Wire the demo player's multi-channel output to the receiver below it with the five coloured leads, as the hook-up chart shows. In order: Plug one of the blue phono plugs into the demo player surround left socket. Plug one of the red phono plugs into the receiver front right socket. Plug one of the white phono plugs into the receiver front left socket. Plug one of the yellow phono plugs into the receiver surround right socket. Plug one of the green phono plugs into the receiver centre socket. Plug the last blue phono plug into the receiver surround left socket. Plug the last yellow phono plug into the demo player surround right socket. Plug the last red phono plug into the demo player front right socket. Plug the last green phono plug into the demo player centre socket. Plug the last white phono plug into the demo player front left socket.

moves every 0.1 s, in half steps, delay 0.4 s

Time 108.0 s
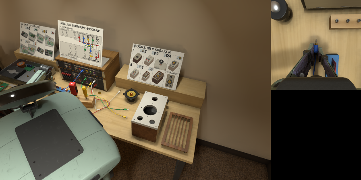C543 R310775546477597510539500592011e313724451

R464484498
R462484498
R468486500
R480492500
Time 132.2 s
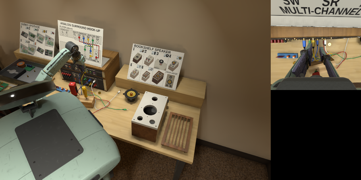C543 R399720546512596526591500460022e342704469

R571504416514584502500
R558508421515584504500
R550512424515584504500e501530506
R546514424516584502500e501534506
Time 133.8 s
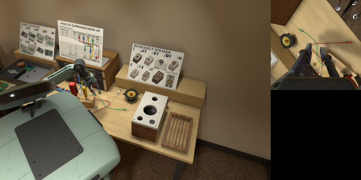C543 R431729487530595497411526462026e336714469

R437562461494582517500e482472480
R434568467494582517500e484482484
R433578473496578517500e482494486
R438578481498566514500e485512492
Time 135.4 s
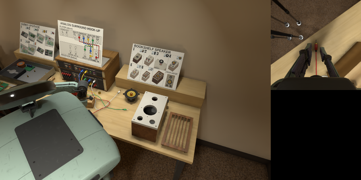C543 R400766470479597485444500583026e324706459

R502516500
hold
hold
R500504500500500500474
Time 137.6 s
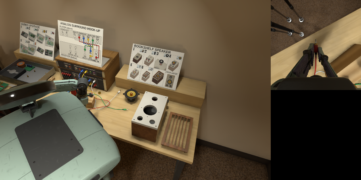C543 R403758470483597485432500574011e325704459

R582440515499416474500e513504511
R575446524495416476500e516514516
R570450531494416481500e517500512
R560456538492416483500e517502512
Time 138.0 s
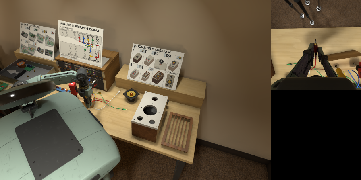C543 R419741471505599486405509530011e329693458

R553460544492416483500e517494508
R546466553492416485500e517500510
R541466560492416485500e522502514
R531470563490416485500e519502512
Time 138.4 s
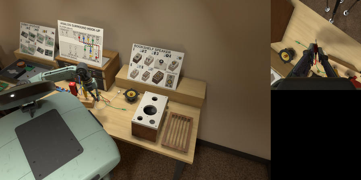C543 R435729477527596493408524470011e332693460

R519472566488416485500e515502510
R505474568488418485500e511500505
R494476571486418485500e506492499
R478478575487418487500e504498502
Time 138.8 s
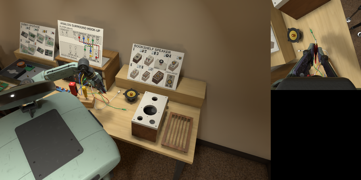C543 R444722488537592508445529422011e337693463

R466478576489418487500e502492498
R452482580489416489500e498502500
R437484581489418489500e496502498
R423488583489422489500e489494491
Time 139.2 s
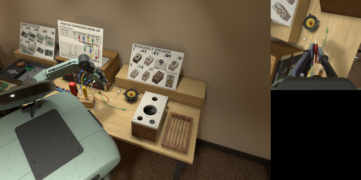C543 R444717503538590522503522403011e340692464

R407492585487424491500e486486485
R396500578483434496500e487488487
R391508568482448500500e487494489
R390512560484462502500e485500492
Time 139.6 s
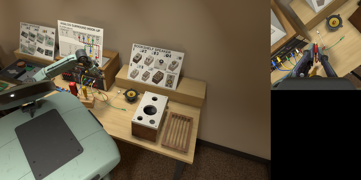C543 R433713520529589534558512420011e340693464

R389514554486470504500e485506494
R395516550488480503500e487508495
R398518545491488505500e490508497
R406520545492496505500e490512497
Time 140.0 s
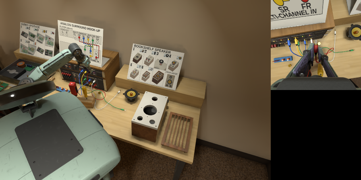C543 R411713535516593533588501452011e337691462

R416526541e490516501
R447540534498500502500e492522505
R477552525e493526507
R498552514
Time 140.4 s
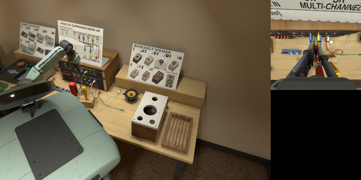C543 R388716546510596526593500464011e334692461

R503542506
R500524502
hold
hold
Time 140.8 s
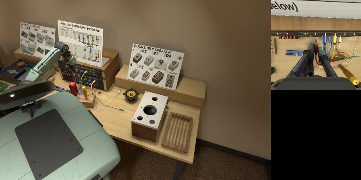C543 R379726552510596525593500464011e333697462

hold
R503500508
R508500513
R508500515
R506500513
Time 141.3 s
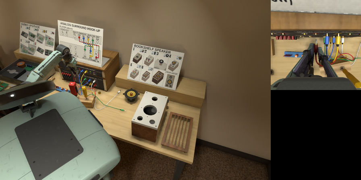C543 R379730552509596525593500464011e331700462

R503500512
R505500511
R508500513
R508500517
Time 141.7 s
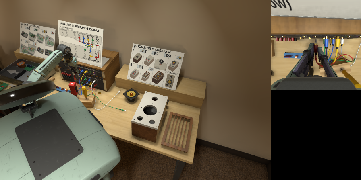C543 R380730555510596525593500464011e334700464

R510500519
R510500517
R508500515
hold
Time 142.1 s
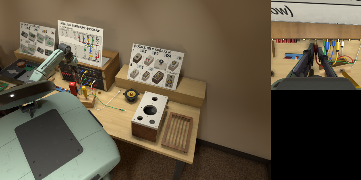C543 R380730557509597524593500464011e336700465

R505500508
hold
hold
R502500502
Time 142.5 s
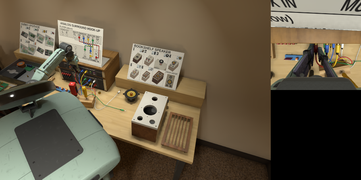C543 R381730559509597524593500464011e340700467

R500500498
R500500496
hold
hold
R502500498498502500511
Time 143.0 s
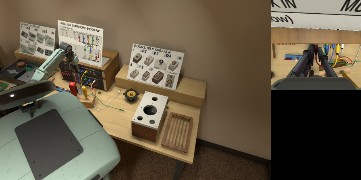C543 R381730559509597524593500464011e339700467

R502500500
hold
hold
hold
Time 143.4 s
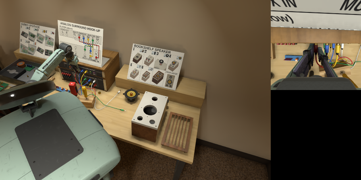C543 R381730559509596525593500464011e338700466

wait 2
R497478492
R496454480e494474487
R514436462504502498500e486464479
R540438447504504496500e483468478
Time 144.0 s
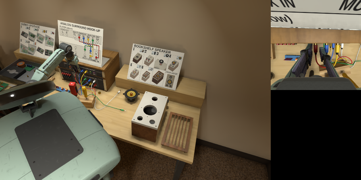C543 R381730559509596525593500463022e339700467

R574456442505506493500e486480483
R598476441507508493504e493492493
R612488437509514493500e498498498
R616492435509522491500e502502502
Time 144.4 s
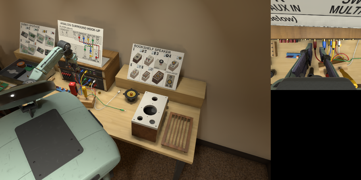C543 R382722555510596526593500463022e337696464

R611500433507532493500e507508507
R611508431509542495500e511516513
R609516432512550497500e514522517
R605522432512554497500e516524518
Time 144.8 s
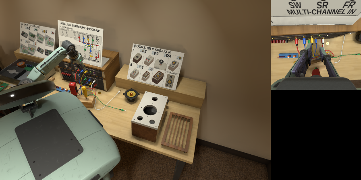C543 R401715542516594530590498457026e335693462

R603530432510556499500
R601538432510556503500
R593548433507554507500
R585554434503552510500e547522527
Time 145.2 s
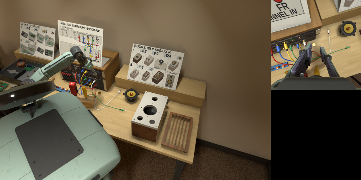C543 R424716528528591531575500433026e337695464

R576562439501550512500e551518525
R570568442498548514500
R564572445494546515500
R561572447492546515500
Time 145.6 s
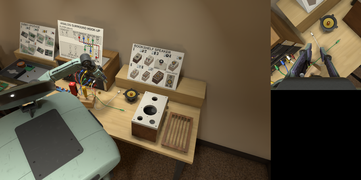C543 R445724514537590525543507410026e344701469

R560574445491546513500e569530521
R555570450491542511500e564526515
R546560457493536509500
R533542470494526505500
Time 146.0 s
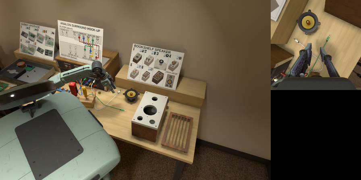C543 R461738502534594511508508401026e356706475

R516520484496514502500
hold
hold
hold
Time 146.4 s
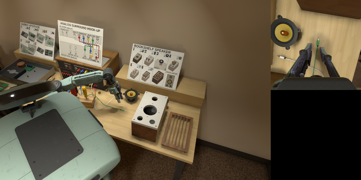C543 R472753492526596495477501403026e369712479

hold
hold
Re498472496
Re493444491
Re492432487
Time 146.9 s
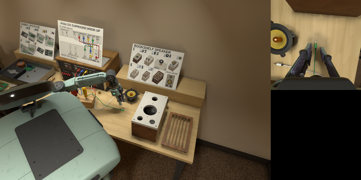C543 R475755490525597492471499404026e372714479

R500500500e494430483
Re500436482
Re502438480
hold
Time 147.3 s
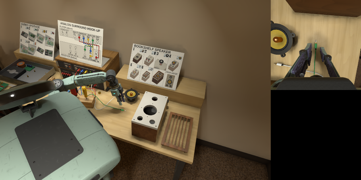C543 R475755490524597492471500404026e372709478

Re499482494
hold
hold
hold
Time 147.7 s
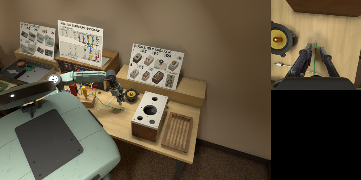C543 R475755490525597492471500404026e371695475

R500518500e497522506
R500540500e496544515
R498560500500502500500
R498568500
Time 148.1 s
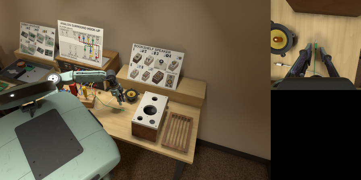C543 R475755490525597492471500404026e372692474

R500564498
R500552498
R500538500e498512502
R500528500
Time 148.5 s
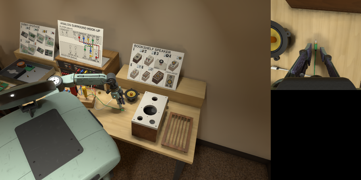C543 R474764490525597492470499405026e371699476

R500516500
hold
hold
R500504500500500500474
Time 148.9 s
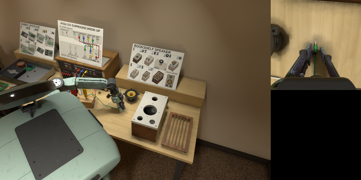C543 R474775490525597492470500405026e371705478

hold
hold
hold
hold
hold
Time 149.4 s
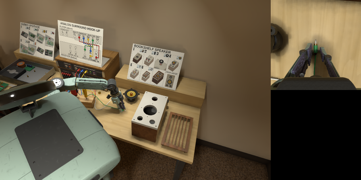C543 R474775490525597492470500405026e371705478

hold
hold
hold
hold
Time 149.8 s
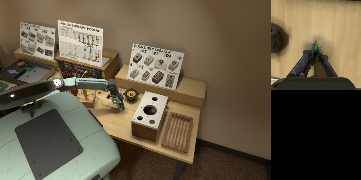C543 R475776490525597493470500405011e371705478

R500478498
R498448498
R496416502502496500500e493458489
R495398507502490498500e490444483
R486388518506472495500e474454483
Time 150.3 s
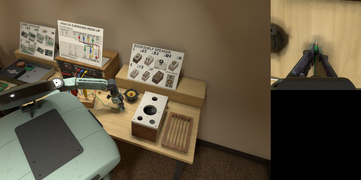C543 R475776490525597493470500405011e371705478

R471388531509454493500e456484489
R458392543513438487500e443500490
R449398552514424482500e436494485
R438408561512418481500e436492481
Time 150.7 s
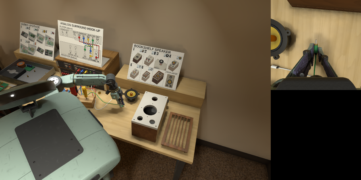C543 R474760490526596494473501404011e370698476

R427416568506418479500e439484477
R416430576500422482500e450498483
R408440579498426486500
R404458577495434491500
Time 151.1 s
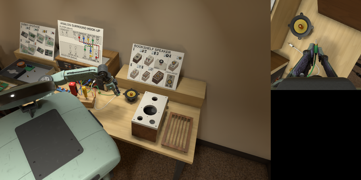C543 R466737498532593515516510402011e358695472

R400466575493442495500e470498487
R401480569490456499500e477516496
R399492568488464501500
R400502561486474504500
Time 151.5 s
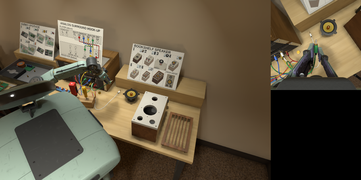C543 R449722513530589535567506426011e347693468

R403508555485484508500
R405514553483488508500e491500495
R413520550485490508500
R438534543489494507500
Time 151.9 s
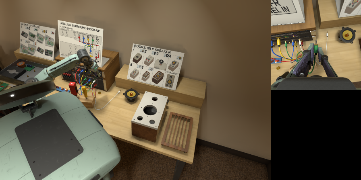C543 R427717528519591537589500454011e341695466

R473548531494498505500e500512504
R492552519e496510502
R499542508e490512499
R500526502
